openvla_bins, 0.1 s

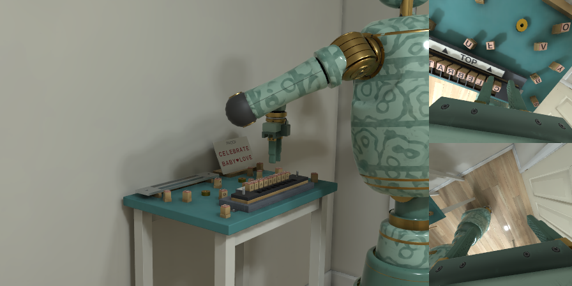R 728 -249 2025, 0 98 17, 78 -11 62, 110. L 195 50 1704, 0 99 17, 48 -14 86, 30. Base. Camera 438, 1 -99 -17

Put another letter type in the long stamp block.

128 128 128 128 128 128 255 136 125 142 128 157 133 69 128 128 128
